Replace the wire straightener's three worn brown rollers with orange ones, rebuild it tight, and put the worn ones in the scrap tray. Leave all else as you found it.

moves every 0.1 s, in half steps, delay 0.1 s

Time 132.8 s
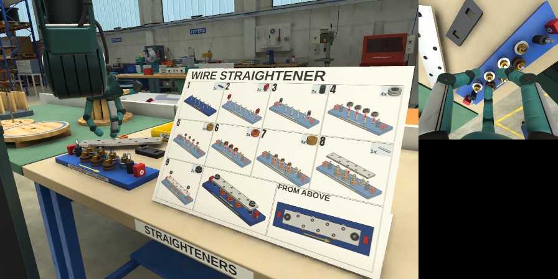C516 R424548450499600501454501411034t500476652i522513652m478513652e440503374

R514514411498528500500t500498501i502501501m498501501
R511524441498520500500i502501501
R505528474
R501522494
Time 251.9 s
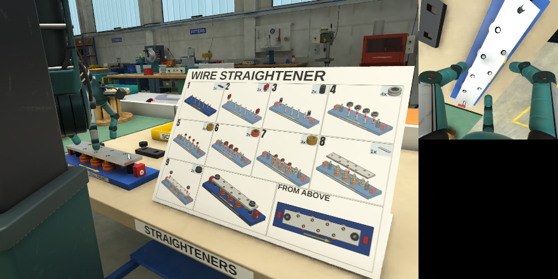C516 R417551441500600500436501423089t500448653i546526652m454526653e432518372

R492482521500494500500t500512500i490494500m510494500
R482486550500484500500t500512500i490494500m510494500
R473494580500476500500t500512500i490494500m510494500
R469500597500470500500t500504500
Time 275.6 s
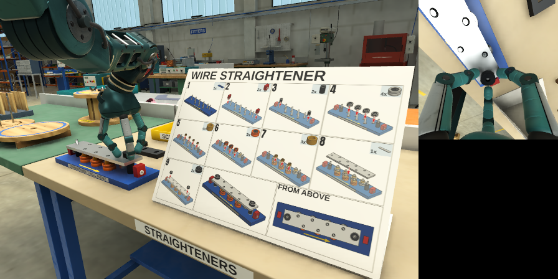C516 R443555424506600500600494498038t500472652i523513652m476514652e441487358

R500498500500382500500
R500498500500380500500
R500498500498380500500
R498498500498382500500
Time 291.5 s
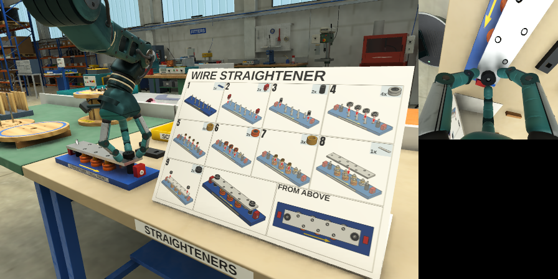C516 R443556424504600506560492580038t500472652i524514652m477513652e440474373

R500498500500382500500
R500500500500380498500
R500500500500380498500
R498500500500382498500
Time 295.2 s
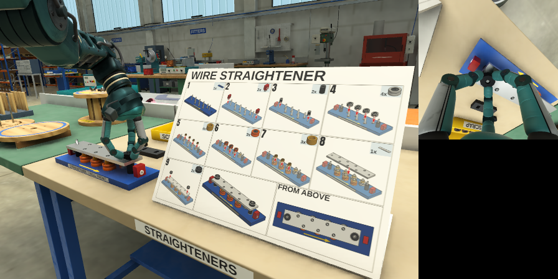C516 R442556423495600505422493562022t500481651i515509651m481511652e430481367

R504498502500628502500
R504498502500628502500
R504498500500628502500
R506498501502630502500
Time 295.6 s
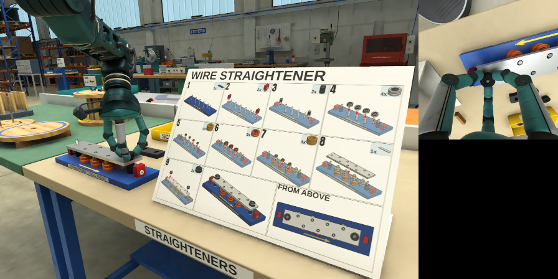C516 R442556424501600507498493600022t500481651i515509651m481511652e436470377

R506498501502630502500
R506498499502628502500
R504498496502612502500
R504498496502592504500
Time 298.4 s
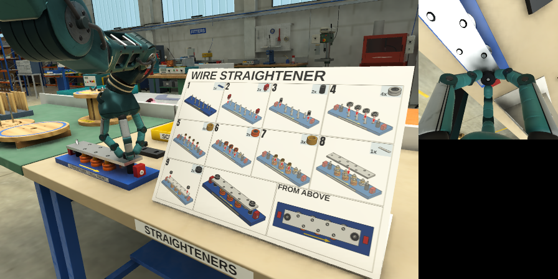C516 R442555424507600499599493487029t500478651i520511652m479512652e441487358

R502498502500406500500t500490501i507504500
R500498500500404500500i504502500
R498496500500404500500t500498501i501501500
R498498500500404502500
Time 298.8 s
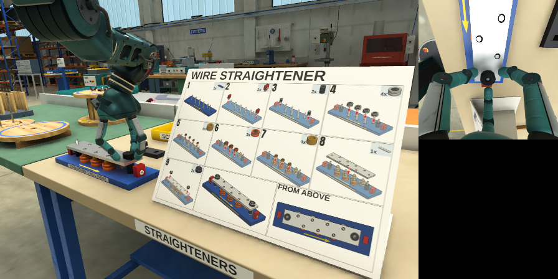C516 R443556424507600504588492547045t500469652i527516652m474515653e441480367

R498498502498404500500
R500498500498404500500
R500498500500404500500
R500498500500404500500
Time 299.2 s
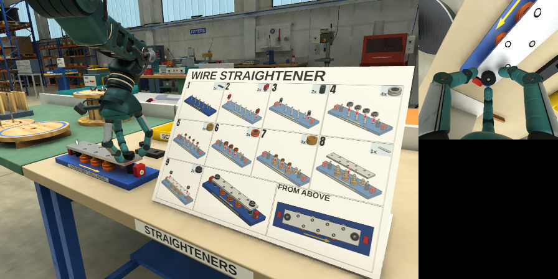C516 R443555424503600507539492592045t500469652i527516652m474515653e439471376

R498500500500404500500
R500500500500404500500
R500500498500406498500
R500498498500406498500
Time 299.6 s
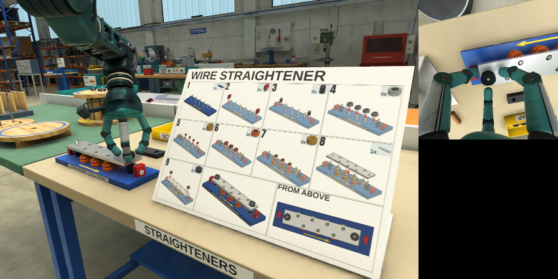C516 R443555424497600507473492596045t500469652i527516652m474515653e434472376

R498500500500404500500
R500498500500404500500
R500486500500412498500
R498472502500420498500
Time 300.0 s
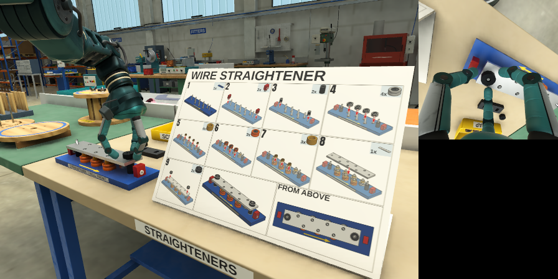C516 R443555424493600504419492558045t500469652i527516652m474515653e431481367

R489468511500424498500
R480472518500424498500
R475484525500420496500
R471494529500414496500
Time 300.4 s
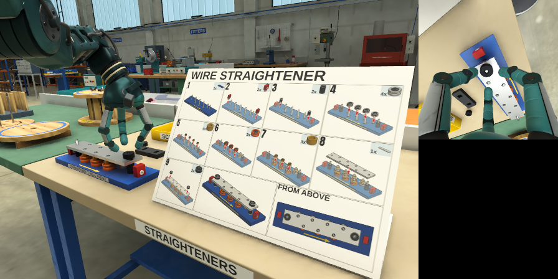C516 R441549426493600501400493506045t500469652i527516652m474515653e428487361

R468500531500412496500
R471502529502412496500
R471502529502412498500
R471500527504412498500
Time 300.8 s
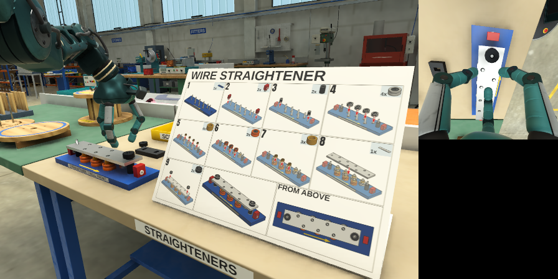C516 R435549432497600497415496447045t500469652i527516652m473515653e426489358

R471498527504412498500
R473500525504416498500
R481500522504436500500
R488500515504456500500
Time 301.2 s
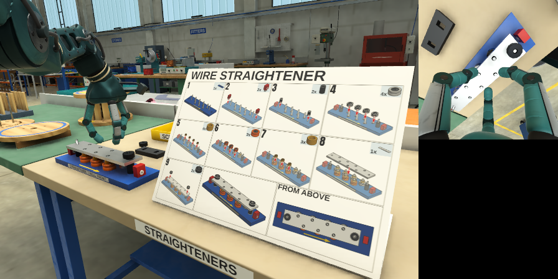C516 R429548437500600498461499408045t500469652i527516652m473515653e426490356

R493500507502478500500
hold
hold
hold
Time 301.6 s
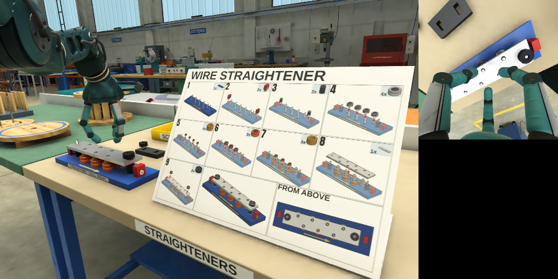C516 R427548440500600500480500402045t500469652i527516652m473515653e427490356

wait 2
B507500501
B520500502
B536500506
B548501512
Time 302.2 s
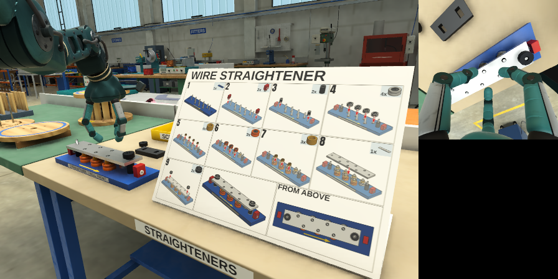C516 R429548441501600500479501402045t500469652i527516652m473515653e428490359

B558501514
B564502513
B566502511
B562502510
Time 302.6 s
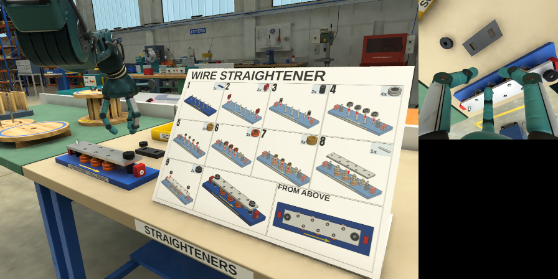C516 R433549464500600500482500402045t500469652i527516652m474515653e434490380

B556501507
B547501506
B534501505
B519501503
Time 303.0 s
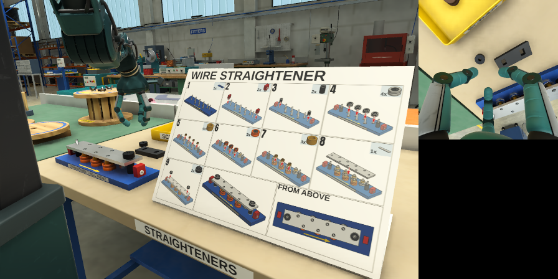C516 R436549486500600500484500401045t500469652i527516652m474515653e439490403

hold
hold
hold
hold
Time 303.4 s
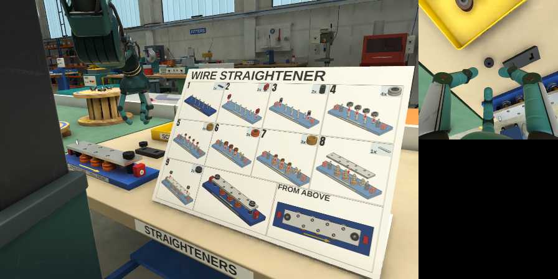C516 R436549491500600500485500401045t500469652i527516652m474515653e440490408

hold
hold
hold
hold
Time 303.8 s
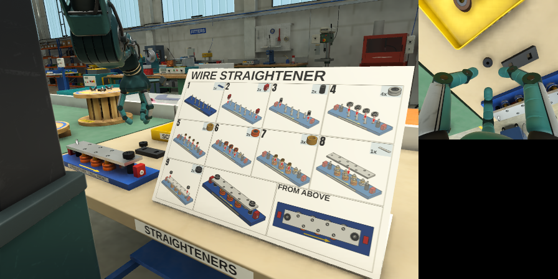C516 R436549491500600500484500401045t500469652i527516652m474515653e440490407

hold
R500512498500498500500 B500500500
R502530502498498500500
R504556504494496501500
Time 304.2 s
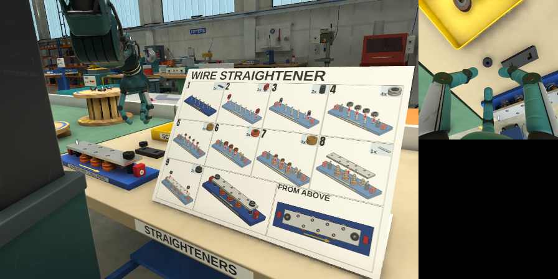C516 R436549490500600500485500401045t500469652i527516652m473515653e440490407

R506570505494494501500
R504570500496494502500
R502556500498496500500
R502542500
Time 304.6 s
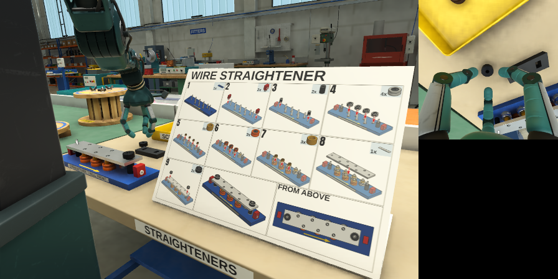C516 R437562491500600496488496401045t500469652i527516652m473515653e440487412

R500532500
R500518500
hold
R500500500
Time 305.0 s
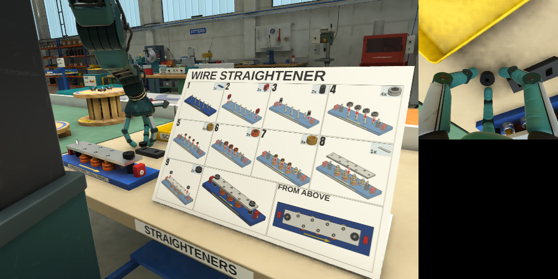C516 R437569491500600495489495401045t500469652i527516652m473515653e440483416

hold
Rt500502500i498499500m503498500
Rt500504500i497498500m505497500
Rt500504500i497498500
Rt500504500i497498500m505497499
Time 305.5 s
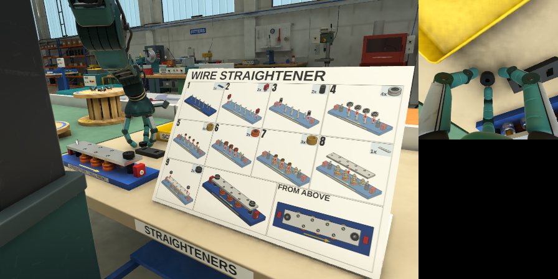C516 R437569491500600496489496401041t500471652i526515652m476514653e440484416

Rt500504500i497498500m505497499
Rt500504500i497498500m504497500
Rt500504500i497498500m504498500
Rt500504500i497498500m504498500
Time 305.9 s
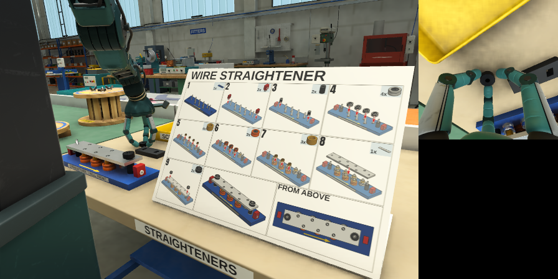C516 R437569491500600496489496401031t500476652i522513652m481511652e440484416

R500498500t500499500i497498500m499500500
R500486500i497498501
R500466498i496498501
R496438498i496498500
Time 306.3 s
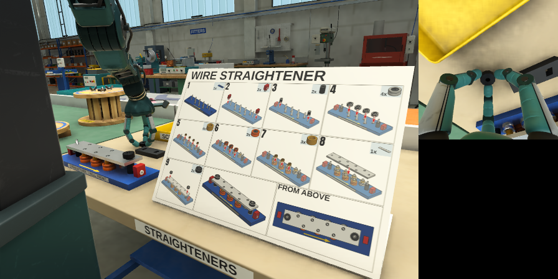C516 R437568491500600495489495401028t500476653i519511652m481511653e440484415

R489420491500496500500i495497500
R470416481500492500500i495497500
R453424471498488500500i495497500
R434444460498484500500i494497499
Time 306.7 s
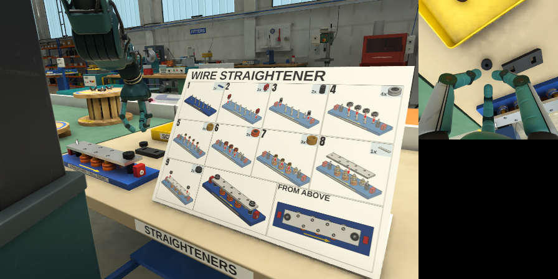C516 R435553489500600496491496400025t500476652i514508653m481511653e440489408

R423464453498482500500i494497499
R415486446498480500500i495497500
R415494446498478502500i496498500
R414500444498478502500t500503499i497498498m504498498
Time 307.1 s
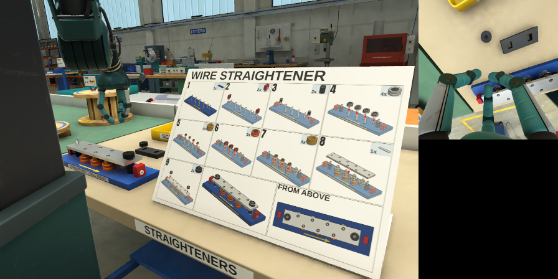C516 R420545480501600496503496400020t500476652i507504653m481511653e435493401

R415500446500478500500t500509497i490494493m512493495
R417502447500480500500t500504500i498499500m504498500
R425500453500482502500t500502501m501499502
R442500463498486502500t500501502m500500502
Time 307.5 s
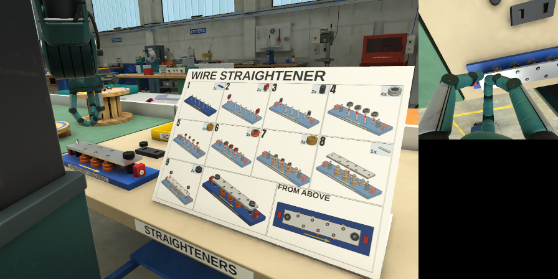C516 R403545469502600496519496402005t500482651i501501649m488507650e430496393

R462500476498490500500t500503501m503498501
R481500488t500505500m504498500
Rt500506500m504497500
Rt500505500m505497500
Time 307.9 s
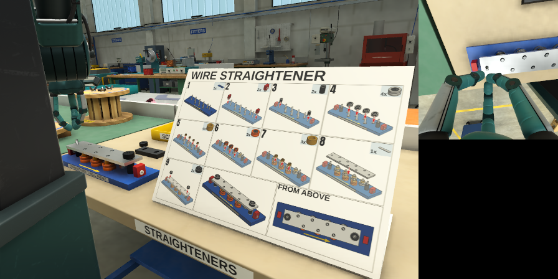C516 R394545463502600496526495404006t500484653i504502652m488507653e428497391

Rt500505500m505497500
Rt500499500i507504500m499501499
Rt500493500i511507500m493504499
R500500500502498502500t500487500i515509500m488507499
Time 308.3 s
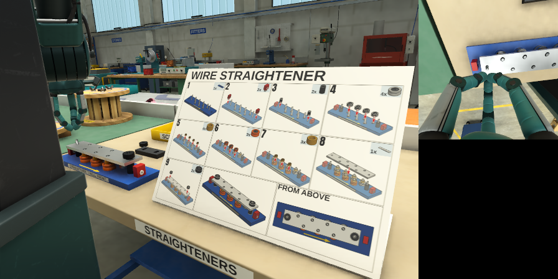C516 R394545463502600496526495404002t500489653i506503653m491505654e428497391

R500500500506498503500t500484500i517510500m485509500
R502500498508500503500t500487499i513508500m488507500
hold
R500500498504500500500t500497500
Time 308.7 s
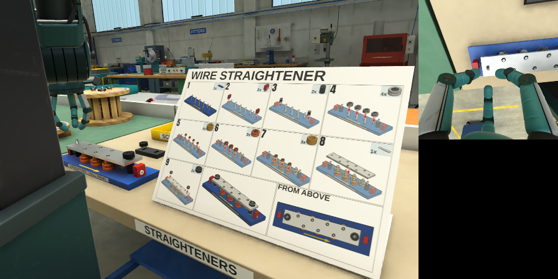C516 R394545463500600499527499404038t500472653i523513652m477513652e429498389

R500500500502500500500
R500500500
hold
hold
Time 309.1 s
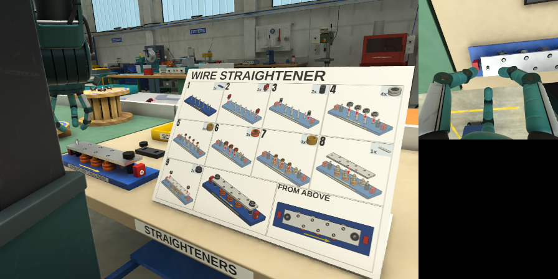C516 R394545463500600500527500404045t500469653i527515652m474515652e429498388

R513500508500504500500
R528500519500508500500
R551502534500514500500
R571502546500520500500
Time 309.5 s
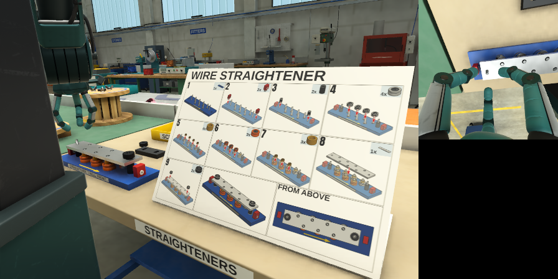C516 R397545466500600500523500403045t500469653i527515652m473515652e430498389

R584502556500524500500
R588500558500524500500
R588500558500524500500
R588502556500526498500
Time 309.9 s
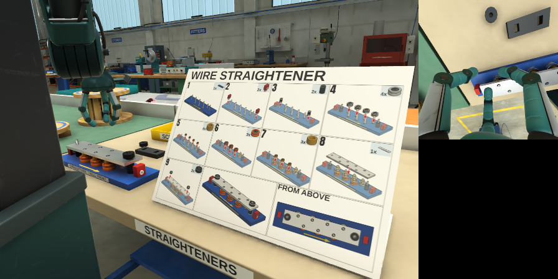C516 R414545477499600500507500400045t500469653i527515652m473515652e433496395

R588504558500526498500
R584512556502524498500
R571536546502520500500
R553560532500514500500
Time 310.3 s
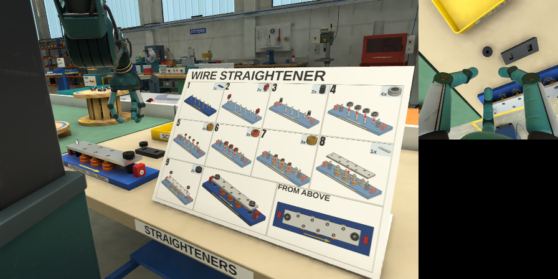C516 R432547488500600500489500401045t500469653i527515652m473515652e438492404

R528560517500508498500
R509544507
R498524500
R498508498502500500500
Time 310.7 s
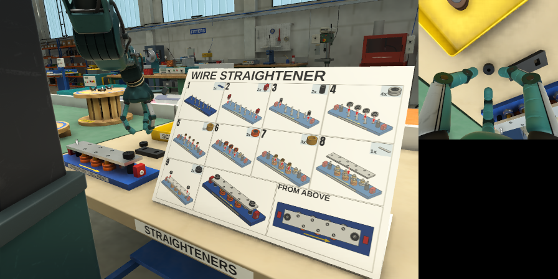C516 R437558491500600499484499401045t500469653i527515652m473515652e440488410

hold
R500500500
R500502502
R500512500498496500500
